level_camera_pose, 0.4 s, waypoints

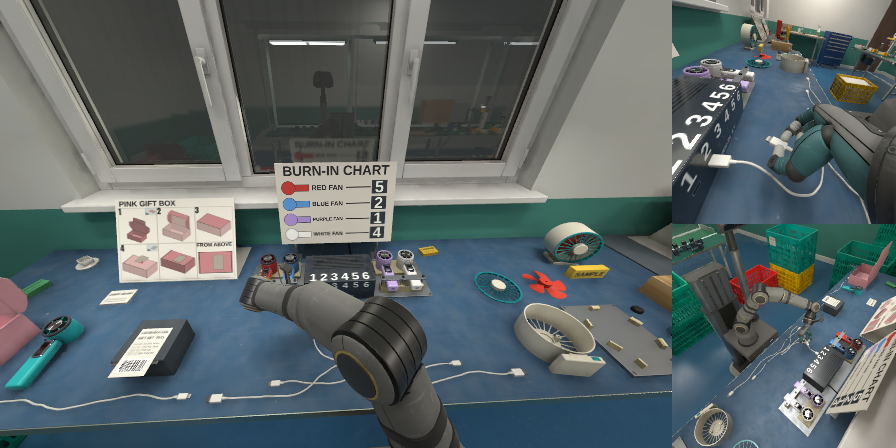R -29 530 409, 19 82 54, 95 -1 -32, 3, tips 16 28 90, 15 48 92, 5 38 52. Base. Camera 618, 0 53 85, 100 0 0
R493632352519582554595499468003t500500500i500500500m500500500 B500500500

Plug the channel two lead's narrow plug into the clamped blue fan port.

R468639354502582557600500497000t501514493i503486491
